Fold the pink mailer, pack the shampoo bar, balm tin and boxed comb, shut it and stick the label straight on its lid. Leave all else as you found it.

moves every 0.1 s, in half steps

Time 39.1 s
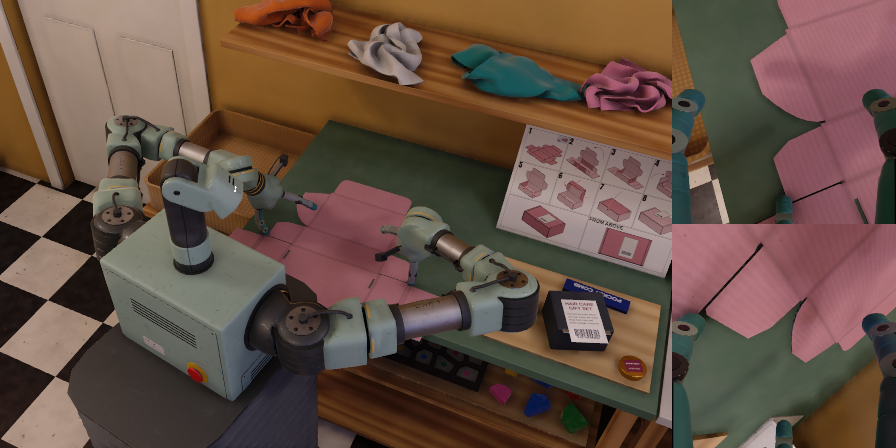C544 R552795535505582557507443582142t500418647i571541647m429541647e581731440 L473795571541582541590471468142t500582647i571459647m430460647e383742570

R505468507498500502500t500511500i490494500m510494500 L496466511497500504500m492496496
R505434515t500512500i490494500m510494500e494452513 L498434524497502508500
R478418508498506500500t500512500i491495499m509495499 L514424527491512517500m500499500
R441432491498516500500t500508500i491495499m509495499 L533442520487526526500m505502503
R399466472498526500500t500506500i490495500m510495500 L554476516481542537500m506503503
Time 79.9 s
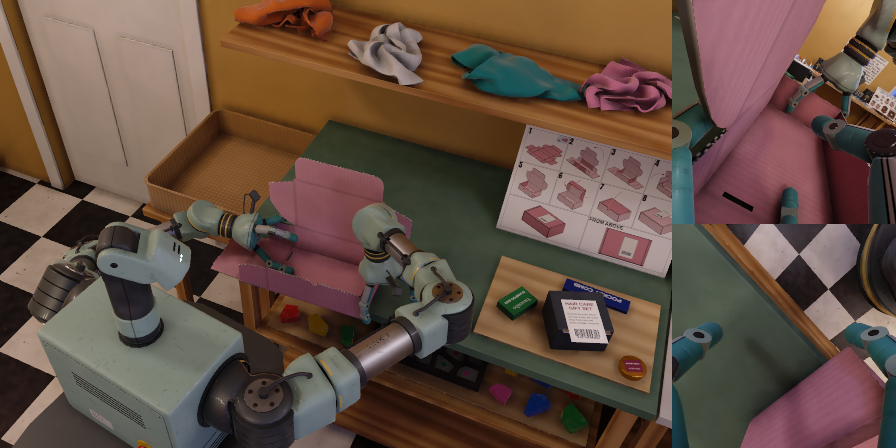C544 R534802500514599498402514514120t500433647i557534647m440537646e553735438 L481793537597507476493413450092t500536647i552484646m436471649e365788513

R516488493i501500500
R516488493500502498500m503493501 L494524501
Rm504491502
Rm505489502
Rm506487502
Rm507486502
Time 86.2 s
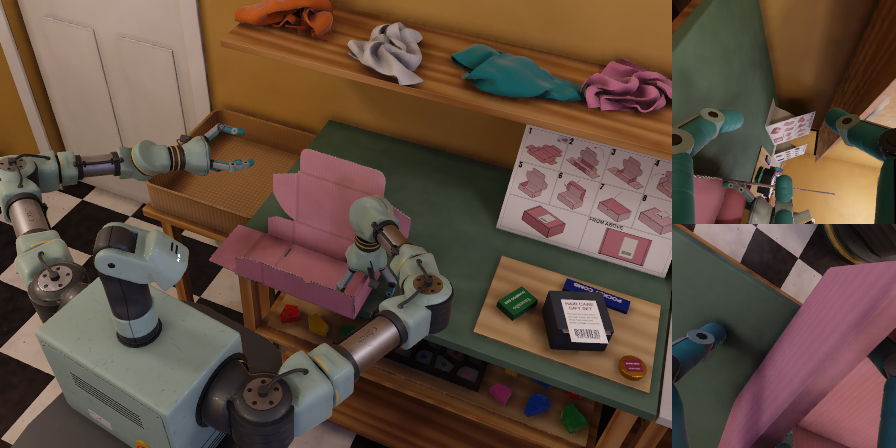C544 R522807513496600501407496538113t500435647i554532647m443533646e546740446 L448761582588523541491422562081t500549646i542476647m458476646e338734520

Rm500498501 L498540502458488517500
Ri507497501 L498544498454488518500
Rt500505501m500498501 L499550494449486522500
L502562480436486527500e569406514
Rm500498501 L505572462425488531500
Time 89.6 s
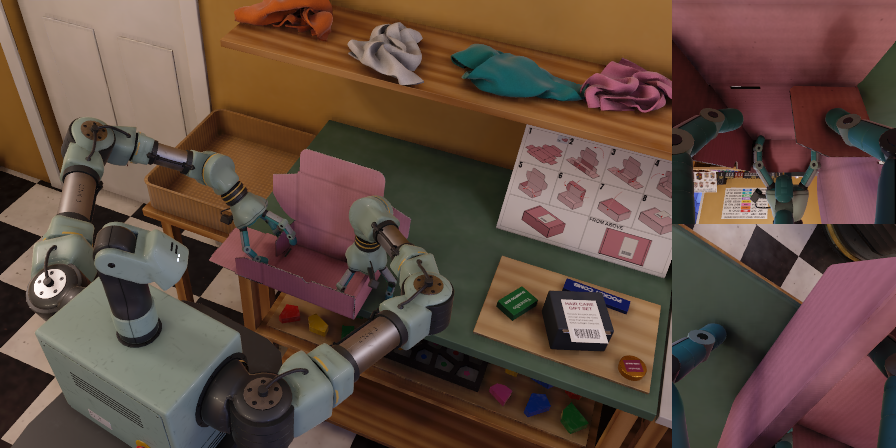C544 R522807513496600502407496538112t500436647i556532646m444532647e547740446 L474794534561574472503533594082t500549646i542476647m458476646e377718532

L591500465t500498500
L588500475
Rm500496500 L569498490
L541498499
Ri506500501 L486498508
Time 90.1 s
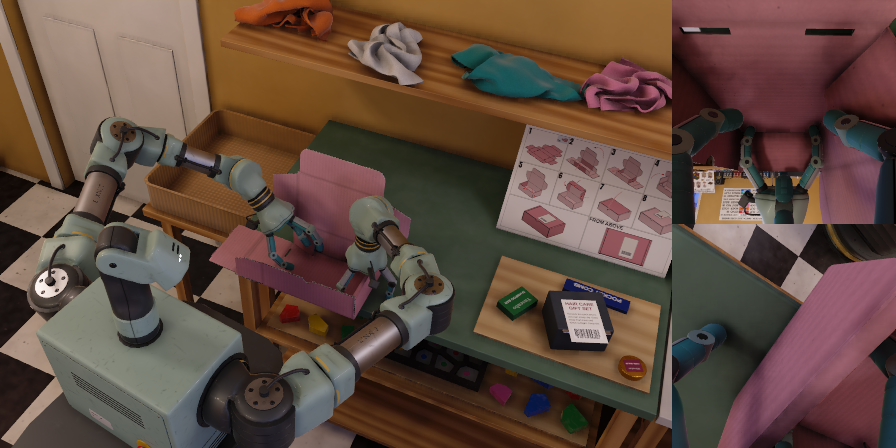C544 R522807513496600502407496538112t500436646i556532646m444532647e547740446 L488794530560574471503534594080t500547646i542476647m458476646e391718533

L433498512t500501501
L397496520
L390494523502504498500
L406490516517522493500t500501500
L424486503533542486500
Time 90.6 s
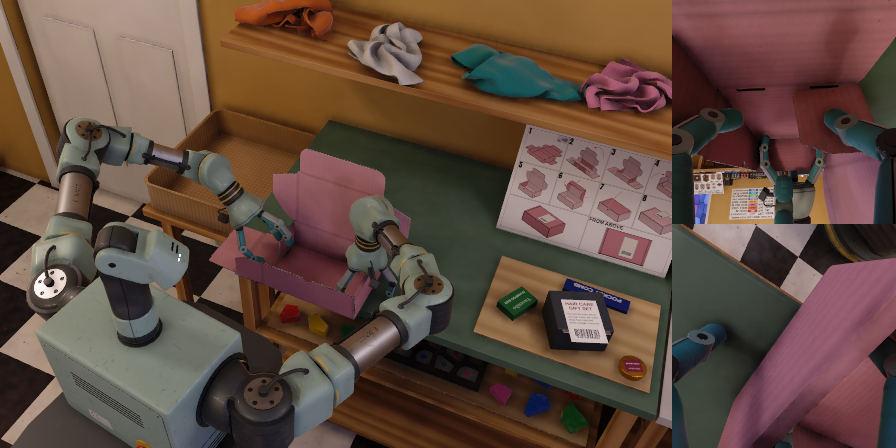C544 R522807513496600502407496537112t500436646i555532647m444532647e547740446 L468793534561574472510528595081t500549647i542476647m458476646e374718532

L437484491546558480500
L442484486551564477500e431504486
L442484486551564475500
Ri507500500m501496501 L443484480549560476500
Rt500501501 L441488453535544484500
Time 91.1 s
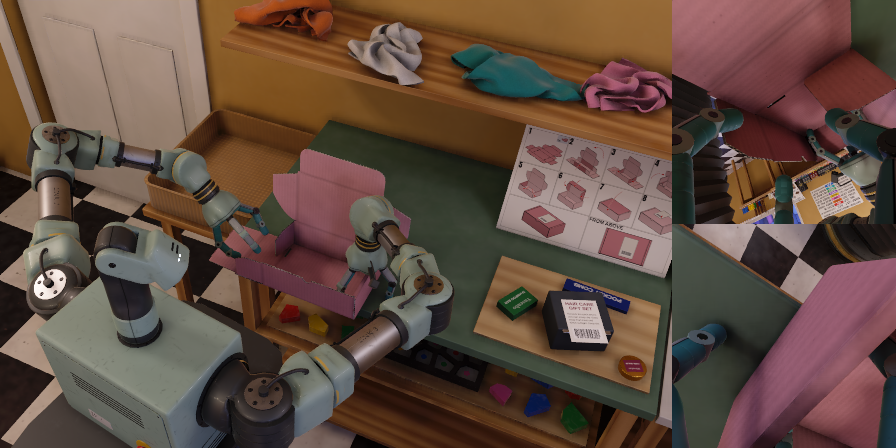C544 R522807513496600502407496537112t500436646i556532647m444532647e547740446 L455790531561574472552489584082t500549647i542476647m458476646e359720529

L452492425e437508479
L498496418
L548498435
R502538490 L569498478
Rt500501500 L564500517
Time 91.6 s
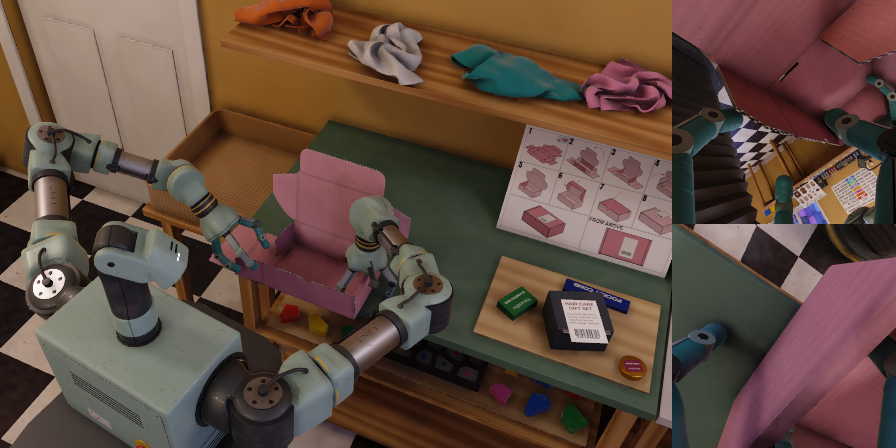C544 R522806513497600502407496537112t500436647i556532647m444532647e546740446 L458789520560574472558484580082t500549647i542476647m458476646e357719528

L551500546
L547500553
Rm501496500 L559498535
L576498509i500502500
L589498481i500503500
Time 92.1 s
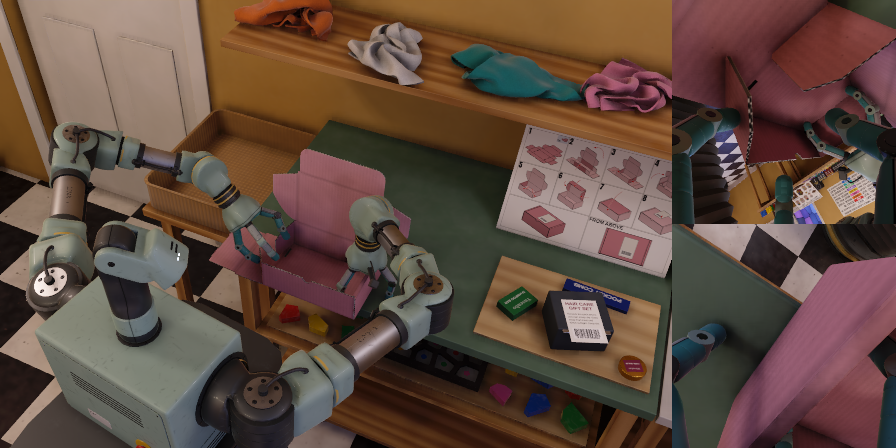C544 R522807513496600502407496537112t500436647i556532647m445532647e547740446 L470789527560574471558484580083t500549647i544475646m458476646e369721532

L591498465
L587500458
L576500461i496501500
L553500465
L527500472
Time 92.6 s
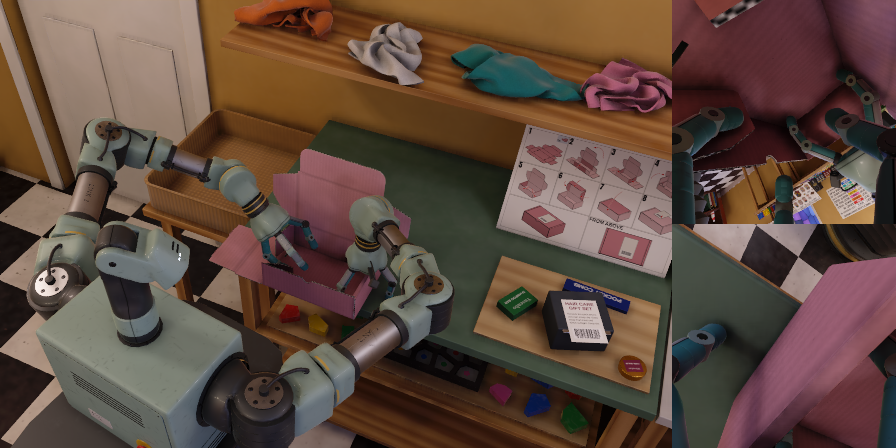C544 R522807513496600502407496537112t500436647i556532647m445532646e546740446 L486789519560574471558484580082t500549647i543477646m458476646e385719533

Ri507501500 L481498503i497500500
L443496535e443504498
Rm501496501 L413494554i498499500e411514496
L403494554498498500500e406512491
L401496541493482507500i500499500e407500486
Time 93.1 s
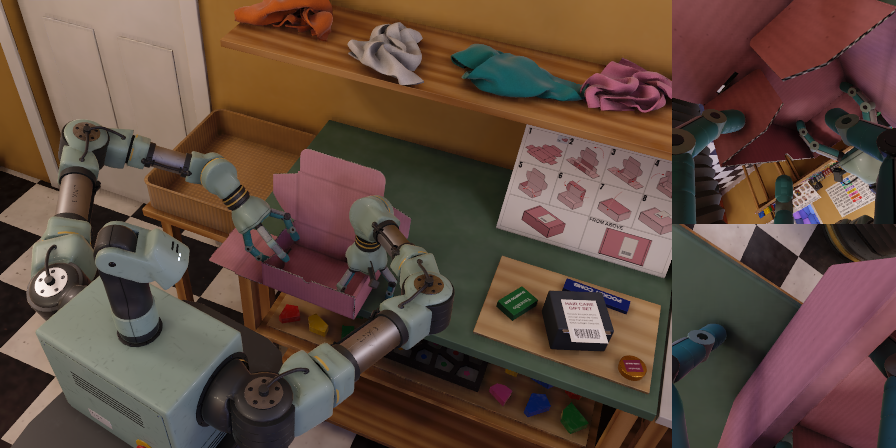C544 R522807513496600502407496537112t500436647i556532647m445532647e546740446 L472789526561574472557484581080t500549647i540476647m458476646e374720532

L403498532485464514500i501499500e414484481
L404496524478450520500i502499500e417474475
L405496520476446522500e417484473
L403498517476444522500i501500500e414500471
Rt500500501 L407498518476448522500e418512471
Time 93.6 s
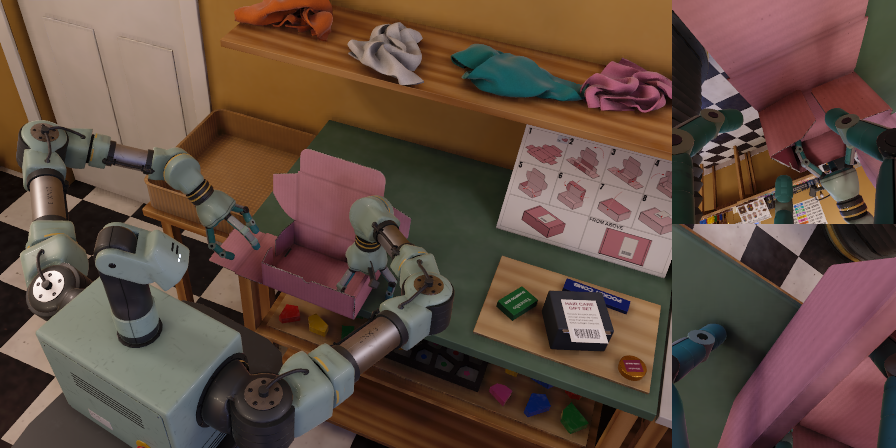C544 R522807513496600502407496537112t500436647i556532647m445532647e547740446 L453788531559578481529502596081t500549647i542475646m458476646e355717527

L437498513483462515500e445514480
L468500507e470506489
L492500501e492502497
hold
hold
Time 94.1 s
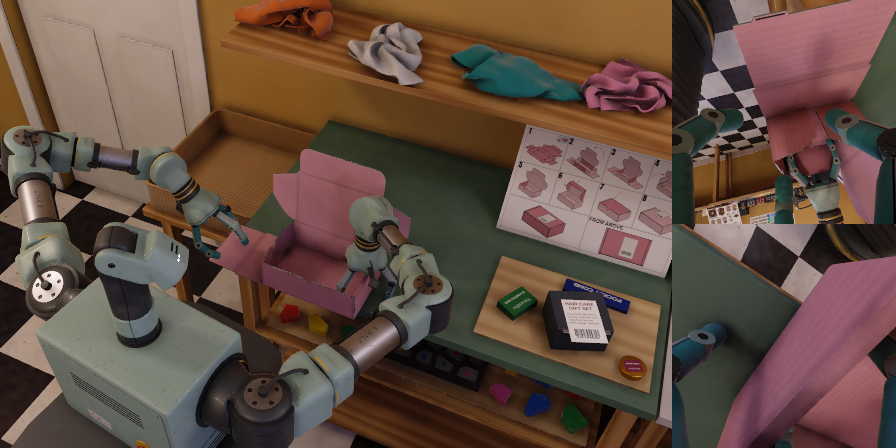C544 R522806513497600502407496537112t500436647i556532647m445532647e546740446 L445788533557581484512510599081t500549647i542476646m458476646e347718524

Rm500497501
Rt500501500
Ri506502499 L505496497
Rt500500499m500497500 L509494495498500498500
L516490491495498493500
L521486487494498489500e502498500
L526480482490498486500e504494501
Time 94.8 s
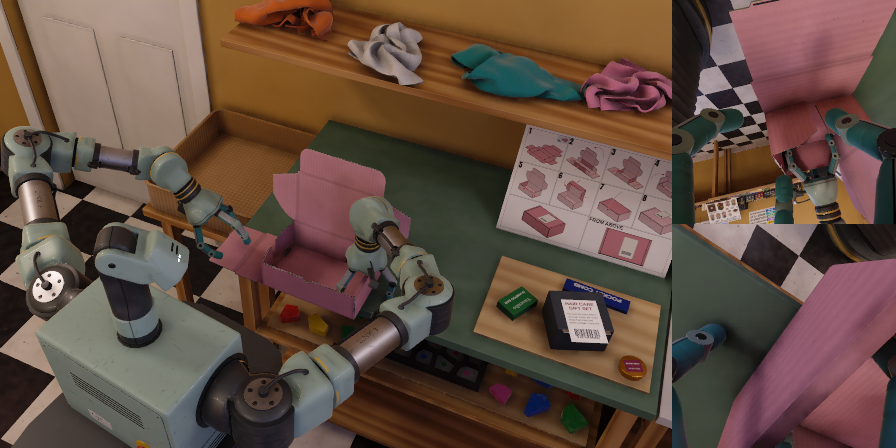C544 R522807513497600502407496537113t500436646i556532646m444532646e547740446 L446787532560578483512512599081t500549647i542476646m458476646e347718524

Rt500500501i506501501 L530474481489496484500e504492501
L534468480487494481500e504494501
L538464478485492479500e504494501
L542460481486490477500e504496501
L544458483484488475500e504494501
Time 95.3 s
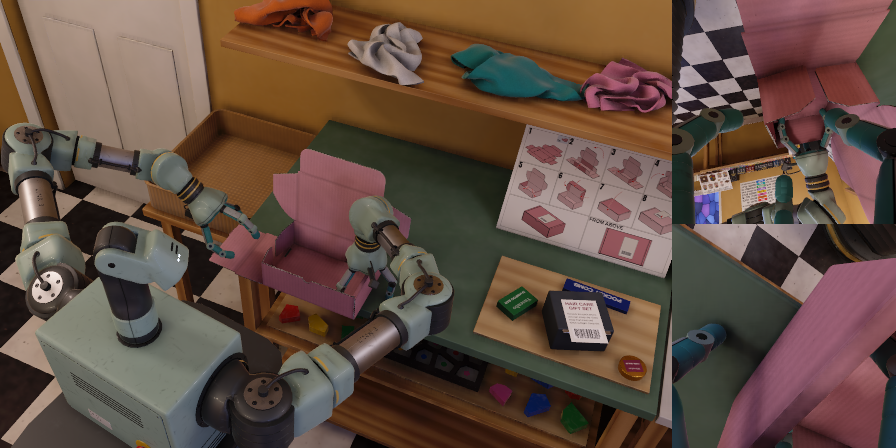C544 R522807513497600502407496537112t500436646i556532646m444532646e547740446 L454780528571568479510519598081t500549647i542476646m458476646e348716524

Rt500500501 L544454490483484473500e504494501
Ri506501501m500497501 L543452496483480473500e504494501
L542452503482476474500e504494501
L539454511482472476500e504496501
L535458518481468478500e502494500
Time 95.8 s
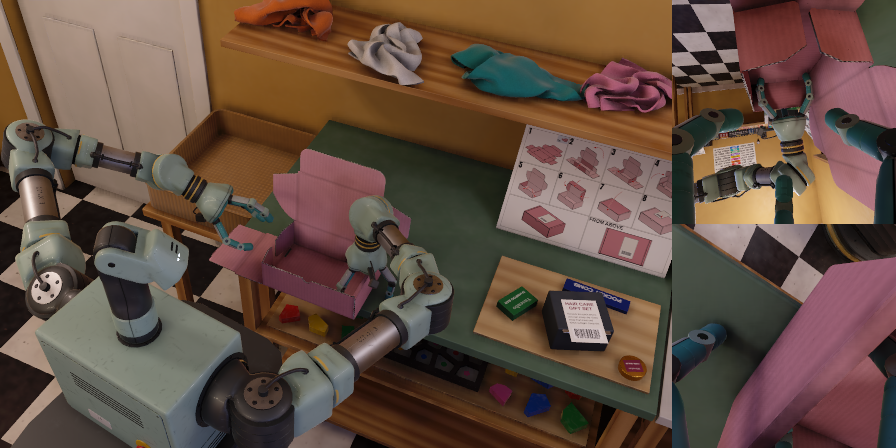C544 R522806513497600502407496537112t500436647i556532647m444532647e546740446 L463770527585550483500531595081t500549647i542476646m458476646e349714524

L530464526483464483500e506488499
L522472534482460487500e506490499
Rm500498501 L515482541483456491500
L506492546482454497500
L498504548484454501500e508486499
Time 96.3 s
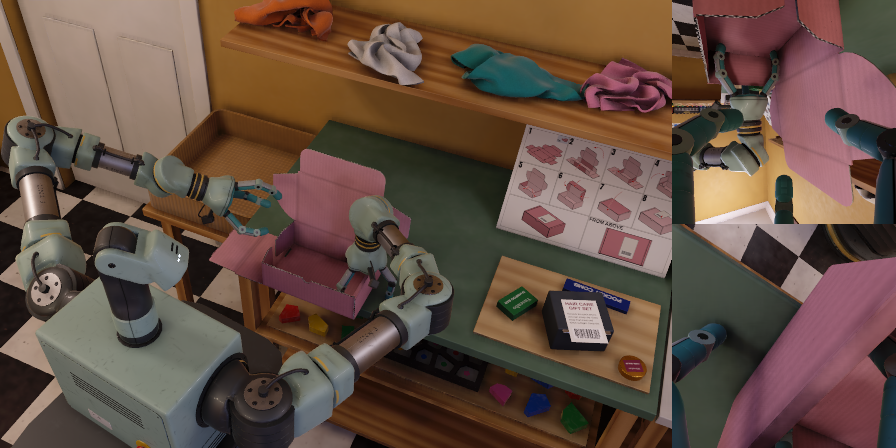C544 R522806513497600502407496537112t500436647i556532647m444532647e546740446 L467764535591541504477543587081t500549647i542476646m458476646e350712524

L487514549484454507500e506488499
L477526547485454514500e502494500
L466536543484454520500e504490499
L457546535483456525500e506488499
Rt500500499i506502500m500498500 L449552525485458530500e506486499
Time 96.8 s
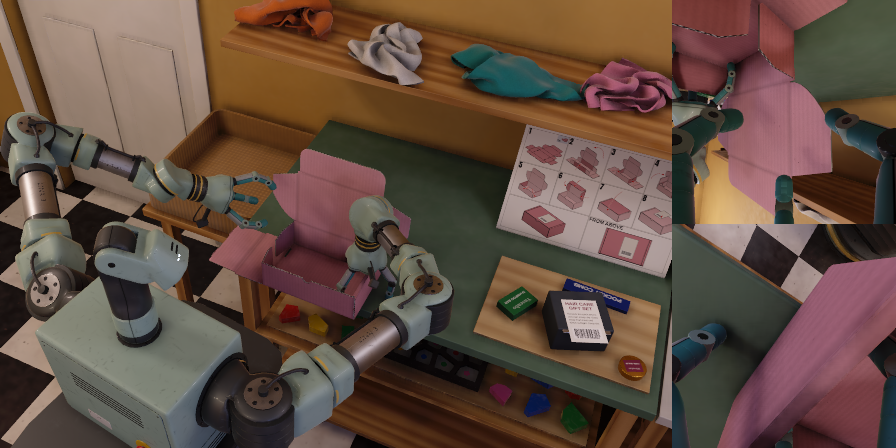C544 R522806513497600502407496537112t500436647i556532647m445532647e546740446 L461770546582551528446549569081t500549647i542476646m458476646e351709524

L442556518484462534500e506488499
L437556509484466536500e504488499
L433556500483470538500e511484498
L430554492483474540500e511482498
Rt500500501 L430550483483476540500e508486499
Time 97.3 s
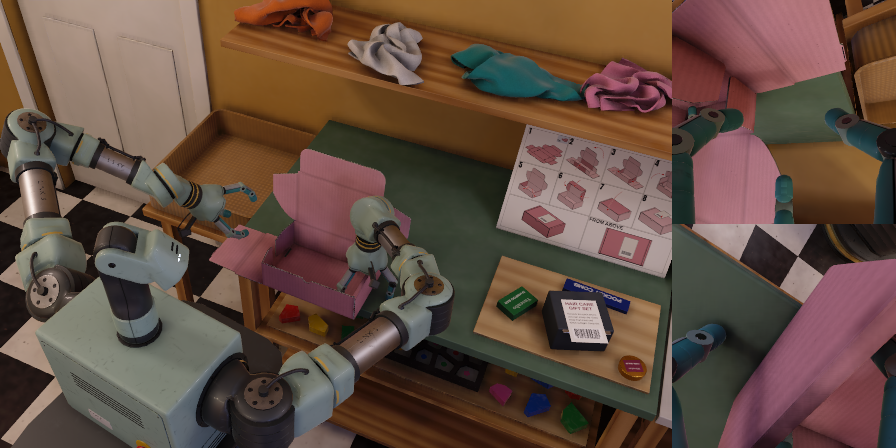C544 R522807513496600502407495537112t500436646i556532647m444532647e547740446 L447783548558573538421538547081t500549647i542476646m458476646e352707523

L431546478483480538500e508488499
Ri506501500 L434540474484484536500e506490499
Rt500499501 L438534473484488534500e506490499
L444528472484490532500e506490499
L452522473485492528500e508490499
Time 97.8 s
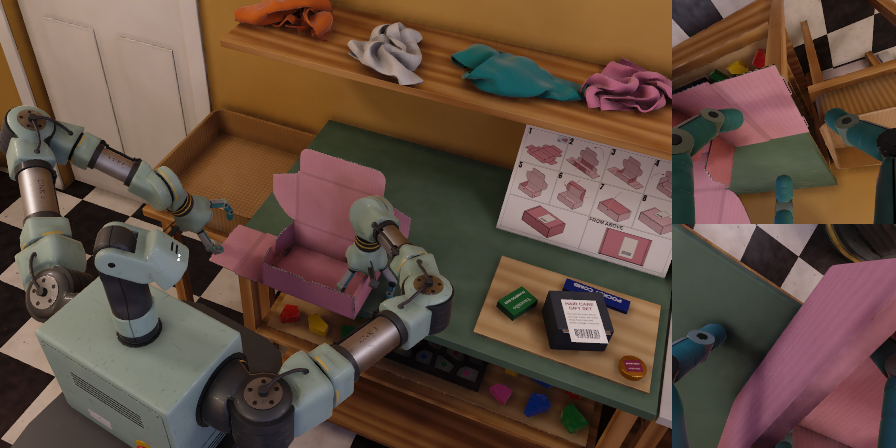C544 R522807513497600502407496537112t500436647i556532646m444532647e546740446 L432792543533588533408521534081t500549647i542476646m458476646e352705523

L460516475488492524500e504492501
Rm500498501 L465512478491494519500
L473510481491496515500
L482506487494498511500
L491502492
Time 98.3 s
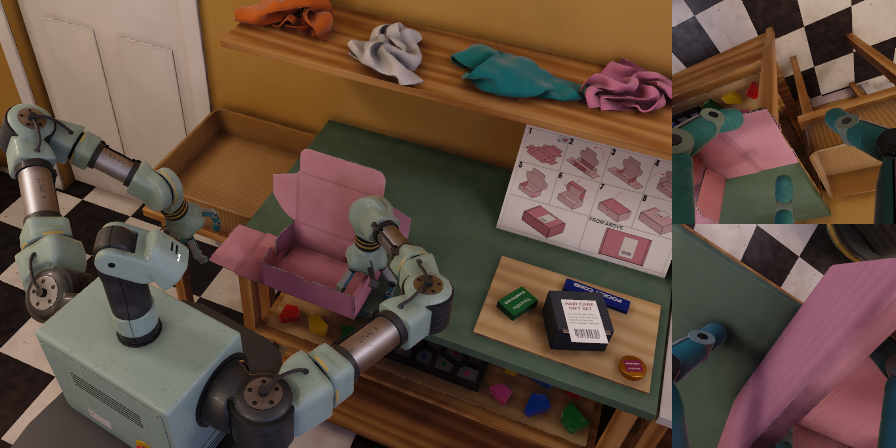C544 R522807513497600502407496537112t500436647i556532646m445532647e546740446 L424795538520594528405511529081t500549647i542476646m458476646e353704522

hold
hold
hold
L522520512504500499500t500503499i503498500m497498500e515532517
L538540525511500498500t500512499i511494500m490494500e527560529
L534568524521498496500t500518500i516491500m484491500e520598536
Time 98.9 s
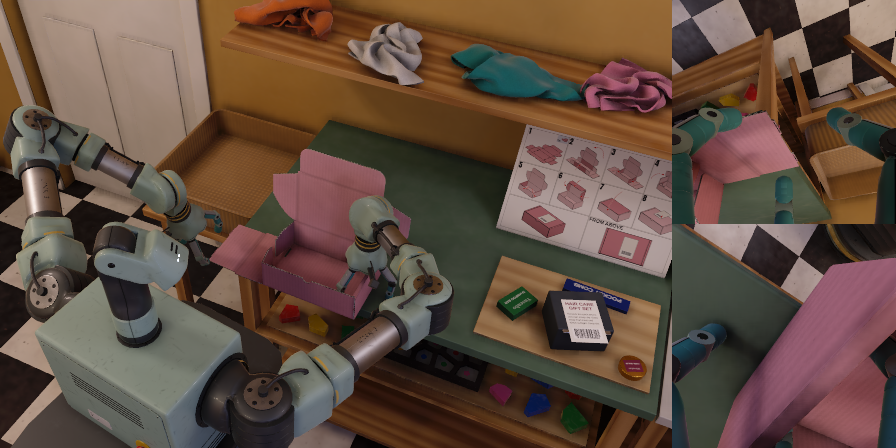C544 R522806513497600502407496537112t500436647i556532646m445532647e546740446 L426798540519594529405510529088t500552646i545474647m455474647e355707525

L521574518534496492500e507618530
Rt500499500i505501501 L515548517551492487500e502626521
Rm499498500 L516508523564490483500e498616514
L516462523548492480500e486570500
L513434521524496480500
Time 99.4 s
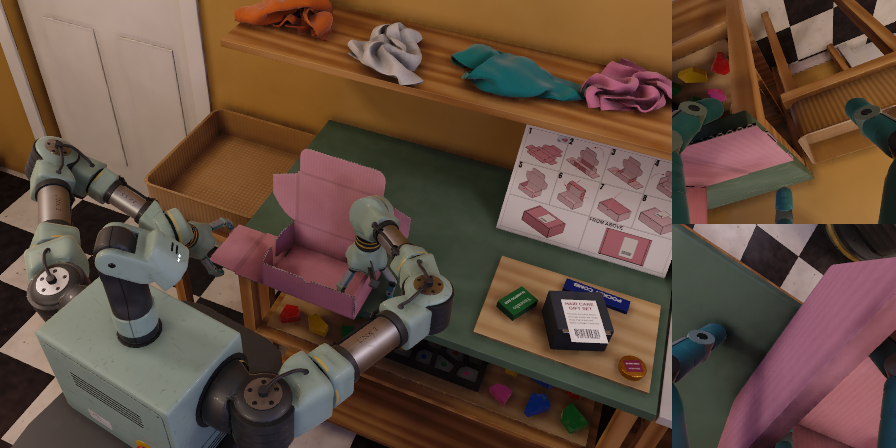C544 R522806513496600502407496537112t500436647i556532647m445532647e547740446 L430805545523578558404508527118t500567647i558467647m442467647e356729529

L517428519500500478500
Ri505501500 L529430519488500478500
L550426507486504475500
L567418490488510474500i497498501
Rm500501500 L574428474492510478500i496497501
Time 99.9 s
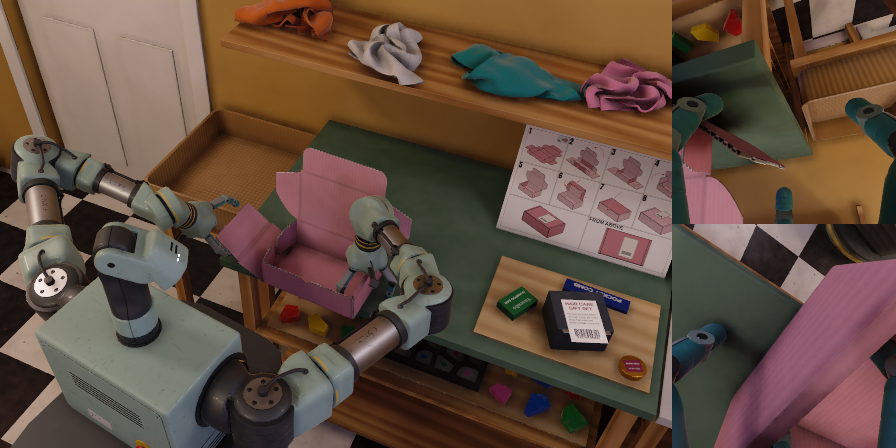C544 R522807514496600502407496538112t500436647i555533647m444530647e546740446 L437790547537575555407525528119t500567647i561469646m442467646e350725526

Rm500502500 L573448466495508483500
Ri506499500 L573486464498510487500i495496501
Rm500503500 L573516468498516489500i496496500
L571534476495536491500e530522511
L568532484491554492500
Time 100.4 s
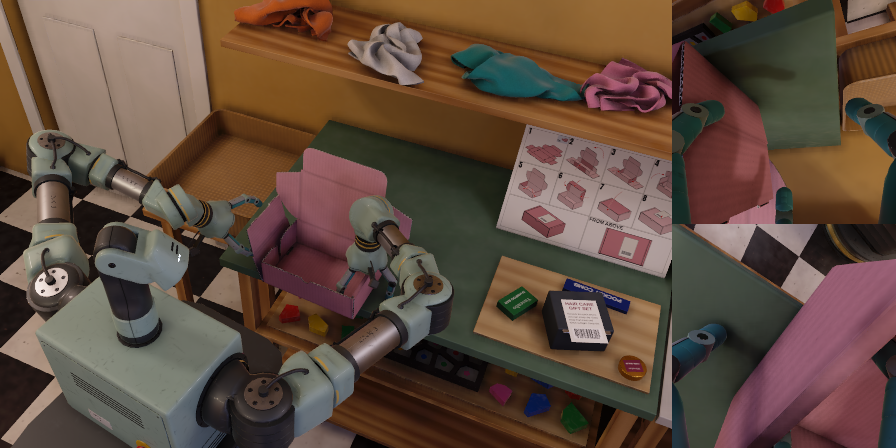C544 R522807513497600502407496538112t500436647i556533646m444530646e546740446 L452787541550572547414535538117t500567647i556466647m442467646e357724529

Rt500498500i506498501m500503501 L543522475487564494500
Rm500504501 L513512460485560493500i502498500
L490502439485544491500
L484500430489524492500i504497499
Ri505498501m500505500 L499502437491490494500i503499499e494536501
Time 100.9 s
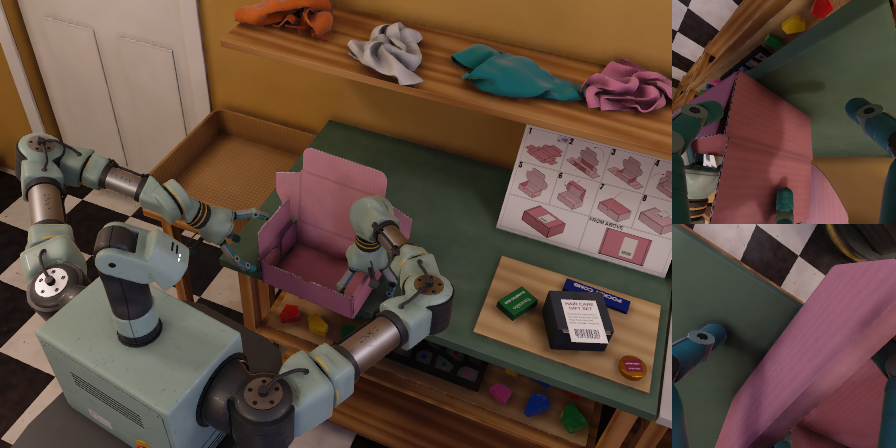C544 R522807514496600502408496538112t500436647i556533646m445531647e547740446 L456790531567572519435543563118t500567647i557465647m441468646e351725527

L517504452491460494500i502501500e532560516
Ri505497501 L535500474492452501500i501502500m501498500e562560527
Rm500505500e495522503 L549494497495478515500e579524526
Rm500506500 L556492514496510532500
L557494520495528542500
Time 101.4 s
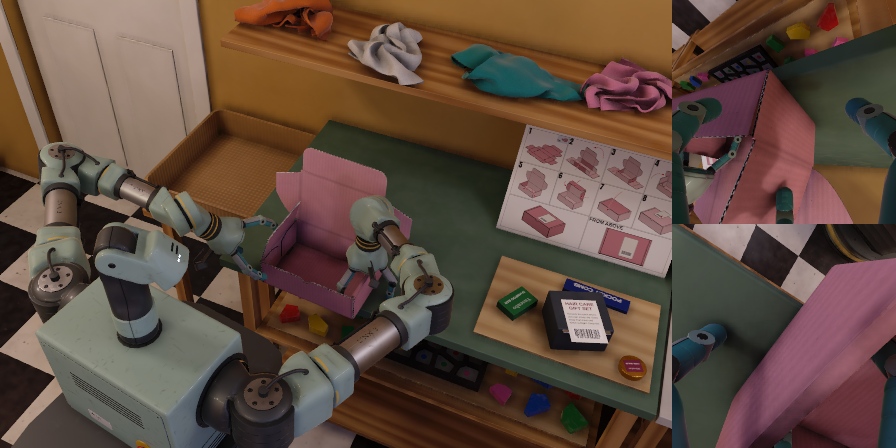C544 R522807514496600502408496538112t500436647i556533647m445531647e547740446 L462790527558577526423542548118t500567647i559466647m442468646e362732531

Rt500497500m499506500 L548496515495530542500
Ri505496500 Lm501497500
Rm499506500 L516500501499512516500
Lm501496501
hold
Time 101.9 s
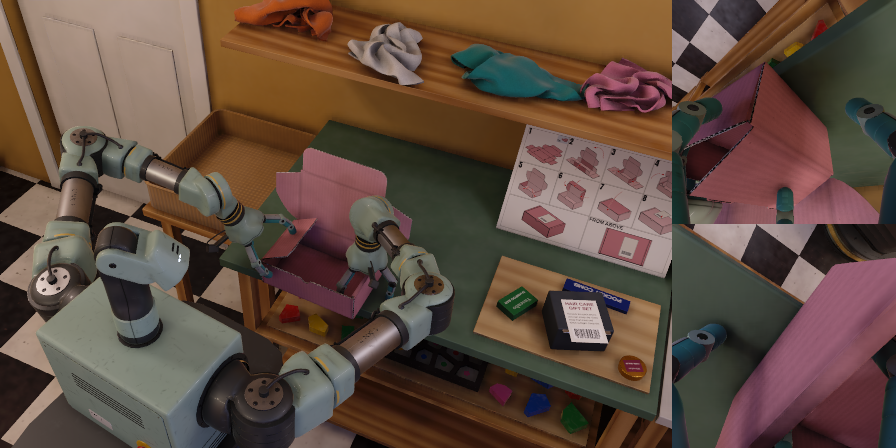C544 R522807514497600502408496538112t500436647i556533646m445531647e547740446 L467790528546587518423529557119t500567647i559466647m441468646e373724533

Rm499507500
Ri504496501
Rm498507499 Lm502498500
Ri504495501 L511502506498506512500
L522504516497514528500
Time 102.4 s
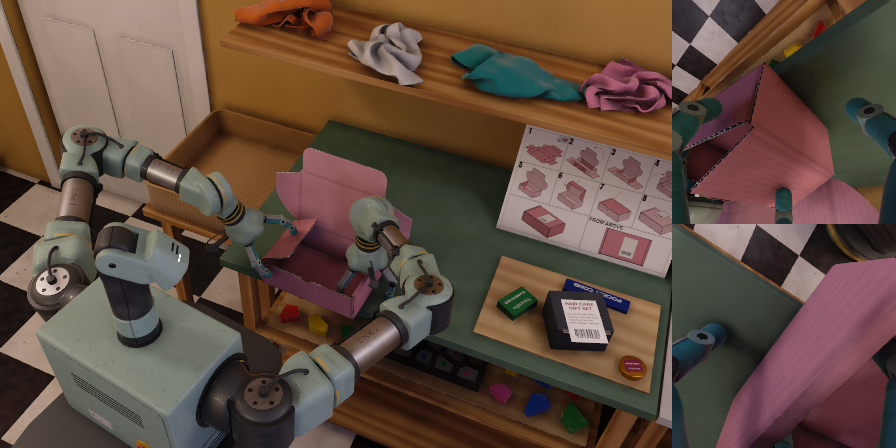C544 R522807514497600502408496539112t500436647i556533646m445531647e547740446 L467790529545588517424528558119t500567647i559466647m441465647e374723533

Rt500497500 L525506519495516542500
Rm498507499 L522512514491514549500
Ri503495501 L517516509489510553500m501501499
L513520506486508554500
Rm498507499 L505526509486506546500i497501501m500502500
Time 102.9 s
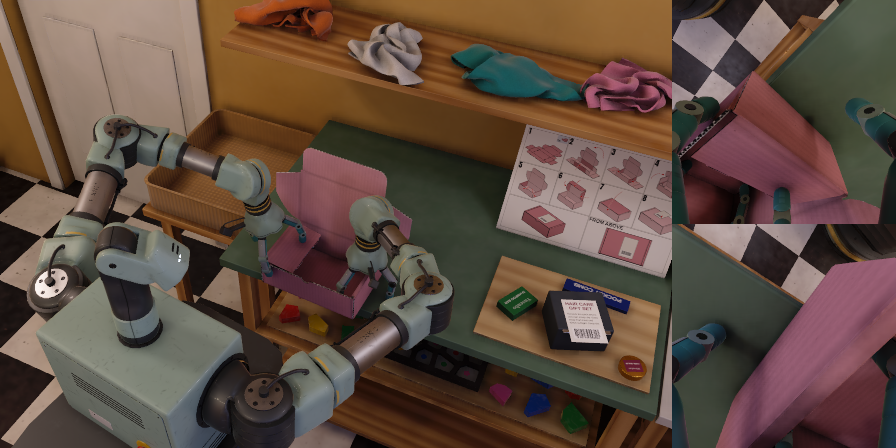C544 R522807514497600502408496539113t500436647i556533646m445532646e546740446 L470793531515599508424507565120t500567647i560465646m443465646e394716532

Ri503494502m498507500 L492536511484504534500i497502501
Rm497507500 L484540511490500523500i496502501m500502501
L480540509497500516500
L485538503506500513500m502503501
Ri503493501 L490542500511500516500i497502501m502503501
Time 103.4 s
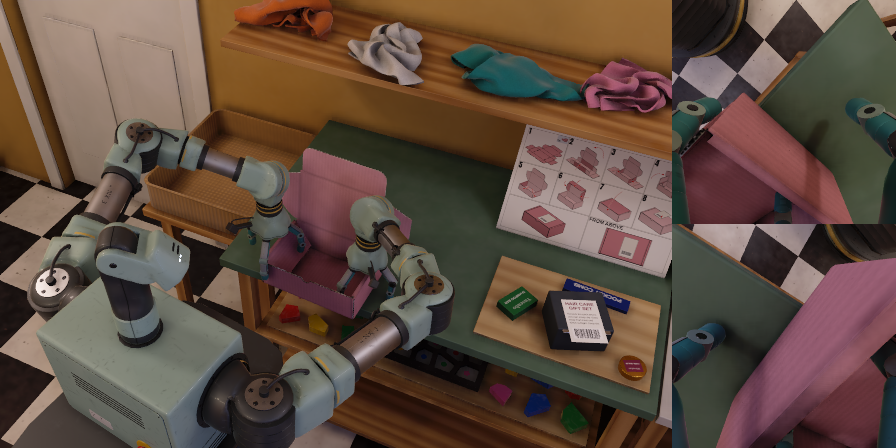C544 R522807514496600502408496539113t500435647i556533647m445533647e546740446 L468800533498600502425497566120t500567647i559466647m441464646e403718531

L489534502512498514500m502504501
Rm497506500 L483518507508498512500i498501500m503504501
L478504510507498507500
Rt500499501 L473500514505500507500
L475496514505500505500m503503501
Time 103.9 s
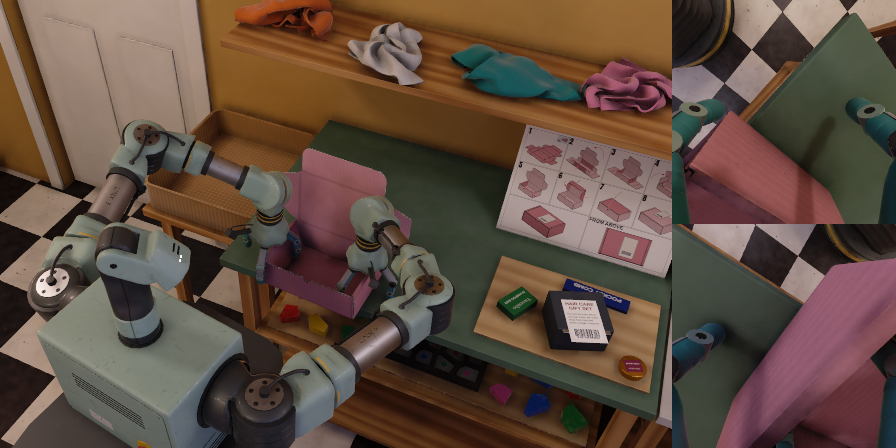C544 R522806513496600502408496539113t500435647i556533647m445533647e546740446 L465804533491599508425489565119t500567647i557467647m440465646e405718531

Rt500499500m497505499 L478492512503500505500i500501500m504506501
Rt500499500 L482490511m506509502
Ri503492501 L482488509502498502500i501500500m507511502
Ri502492501m497501500 L484486511504496503500m507512502
Rm497500500 L482486511i501499500m508513502
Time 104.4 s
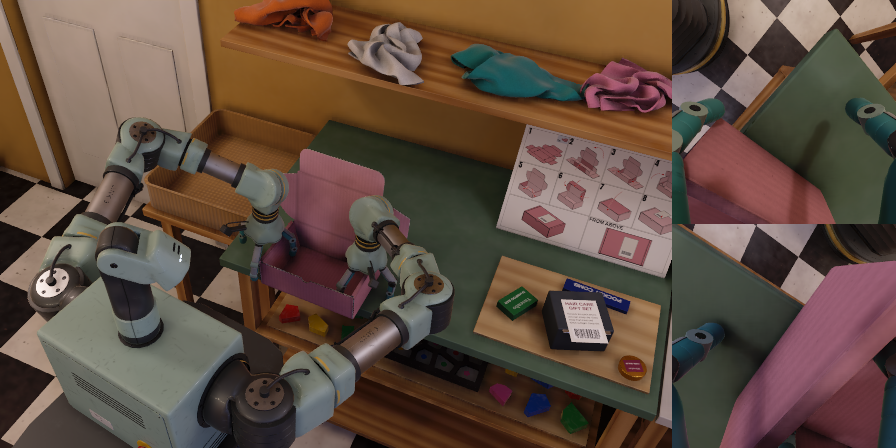C544 R522807513496600501408496538116t500434647i557533647m444536646e546740446 L461802534489599509426486566122t500567647i557467647m440458645e403717531

Rt500501500i501492501 L486488512i501499500m508515502
Rm497498500 Lm508516503
Lm509518503
Rt500502501i500492501m497497500 L493494507m508519502
Rt500503501m498496500 Lm508520502
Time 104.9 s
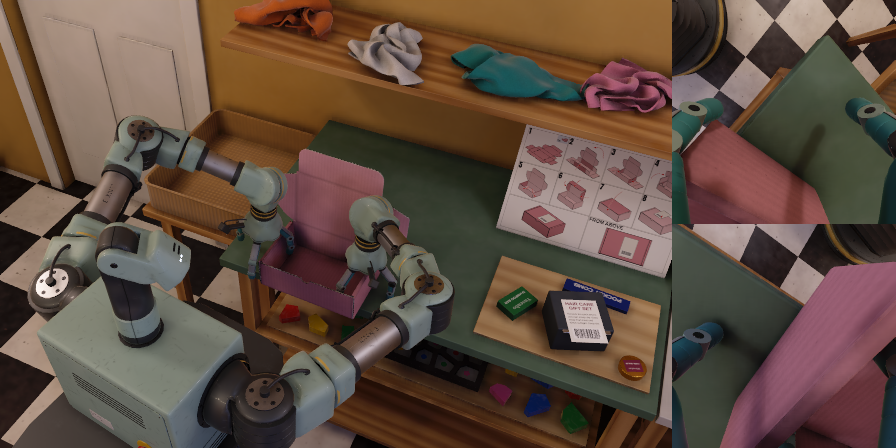C544 R522807513496600502407496537116t500434646i557533646m444536646e546740446 L460801535488599510426485566121t500567647i558467647m442459646e402716531

Rm498495500 Lm508521502
Rt500504501i499492501 Lm507521501
Rt500505501m499493501 L495496505m506521501
Rm499492501 L507500495499494496500m504521500
Rt500506501m499491501 L519504483495490491500
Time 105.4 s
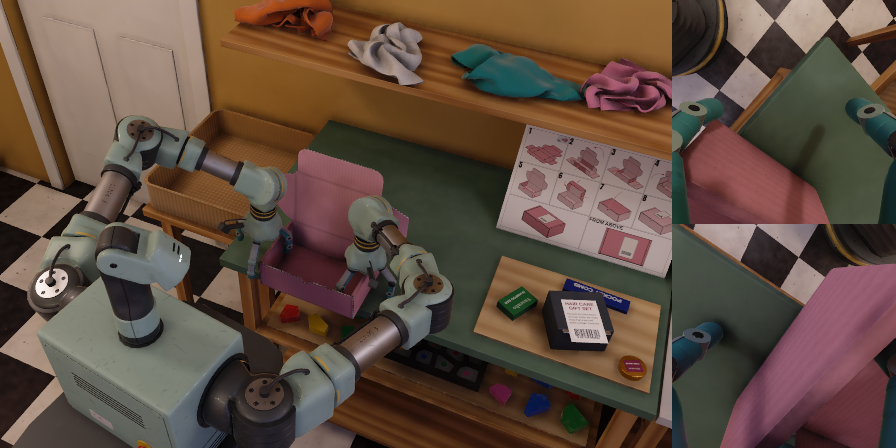C544 R522807513497600501407496537117t500433646i557532646m443536646e546740446 L460801535488599509426485566117t500567647i558467647m444467647e402716531

Ri498492502 L528512481495490491500m504518499
Rt500507501m500490501 L527520483m503513499
Rt500508501m500489501 L516518491m502507499
Ri498492502 L500510500502496502500m500501500
Rt500509501m501489501 L486502508m499496500
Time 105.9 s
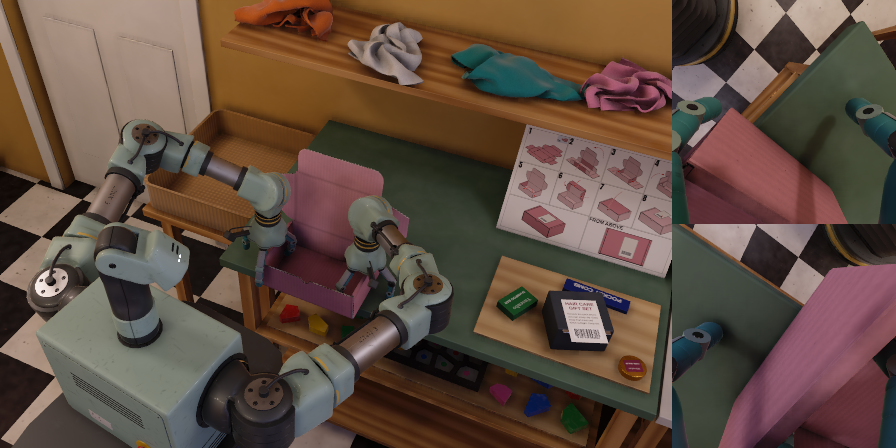C544 R521807513496600501407496537116t500433646i557532646m443535646e546740446 L464804532492599507423489563113t500567647i559466646m445482646e405718531

Ri498492502m501489501 L478498510503498505500m498494501
Rt500510501m502488501 L478496510503500505500m497493501
L480494511503500505500m497495501
Rt500510502i497492503 L484492509m498497500
Ri497493502m503488501 L486490508502498502500m499499500
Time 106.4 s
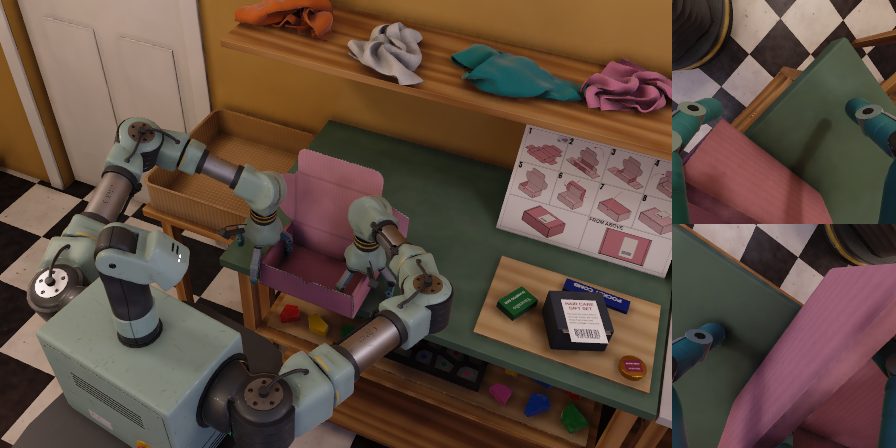C544 R521807513496600501407496536115t500435646i556532646m443533646e546740446 L460803533489599509424486563119t500567647i558466647m441468647e403717531

Rm503488501 L486490508m501500500
Rm503489501 L486488508502498502500
L486486508
L486486508m503507501
L489488506502498500500m504510501
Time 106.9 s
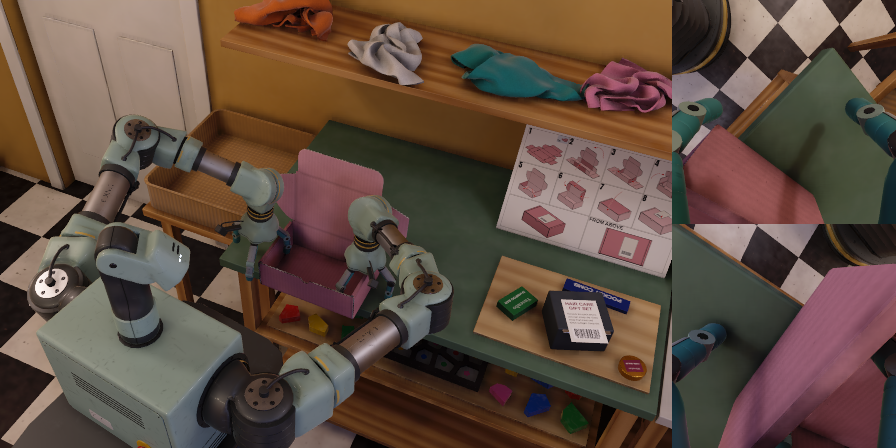C544 R522807513497600501407496537113t500436647i556532647m443531646e546740446 L458801534488599509424485563123t500567647i558466647m438460646e401715531

Ri496493502m504490502 Lm506511501
Lm508513502
Lm509515502
Rt500508500 Lm510516502
Rm505490501 Lm511517502
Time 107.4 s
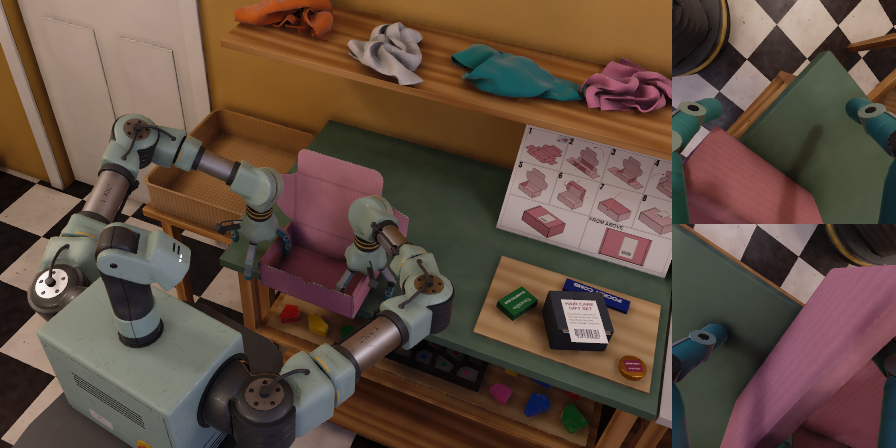C544 R522806513497600502407496537113t500437647i557532647m443532647e546740446 L458801534487599509424485564123t500568647i558466647m438459645e401715531

L497494508500504498500t500495500i494504500m503510502
Ri495493502m505491501 L497496516497526495500t500490500i490506500m501507502
Rt500506501 L500498522493546493500i491505500m501506502
Rt500505501i494493501m505491500 L504500525492560490500t500493500i496503500m501505501
L506502525490564490500t500506500i498501500m505506502
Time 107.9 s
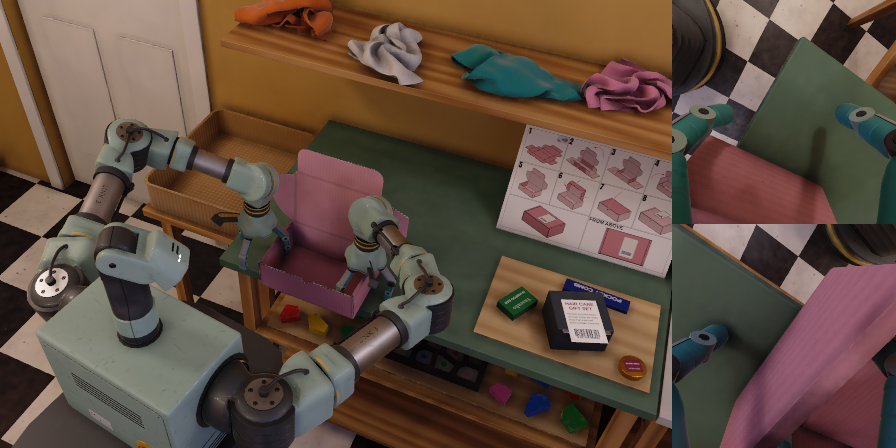C544 R522807513496600502407496537112t500437647i557532647m444531647e546740446 L458801537493599507443490582109t500557647i549472647m438463646e397719532

L508502526490566490500t500498501i487507500m517511503
Rt500505501m505493501 L508504524487568492500t500484499i472516495m532519500
Rt500504501i493493502 L510504524487568492500t500470496i462522489m543525494e483534505
L507506519489560492500t500475496i471517490
Rm505493501 L497510516493540493500t500511500i522487503m502500498
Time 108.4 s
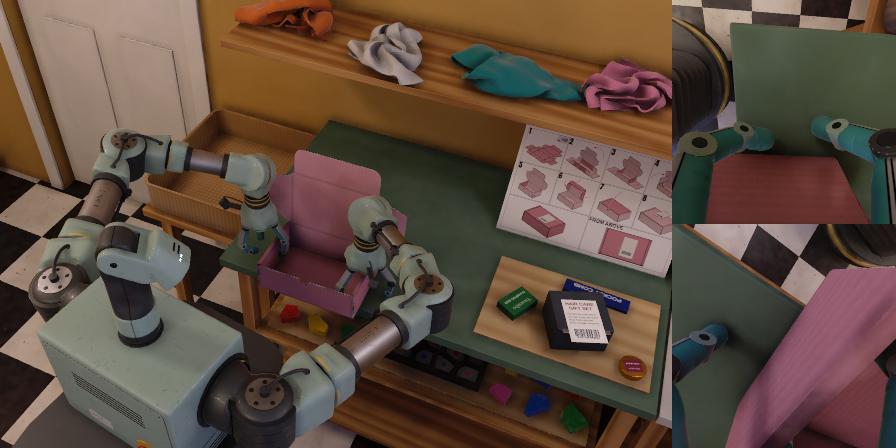C544 R522807513497600502407496536112t500438647i557533646m445532646e546740446 L461802541502600499487501599050t500534644i514492638m457475648e393726534

Rt500503501i492493502 L490514512
Ri492492502 L486520512500506500500m493496498
Ri492492502m504493501 L489522506501500504500
Rt500502500i492492502 L491522506503498507500
Rm504494501 L491520505505498509500i502499500m504502500
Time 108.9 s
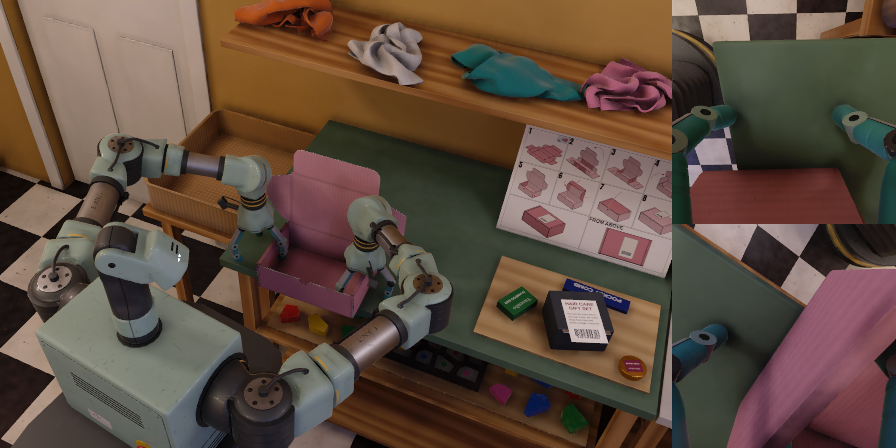C544 R521807513497600502407496536112t500437647i557533646m445531646e546740446 L459805543502600499492501600100t500556646i548472646m445468645e391729534

Ri491492502 L489522504m506503501
Rm504495501 L489524504503500509500m508505501
Rt500501501 L489528504503500509500m509506502
L487530506m511507502
L485532505504500511500m512507503
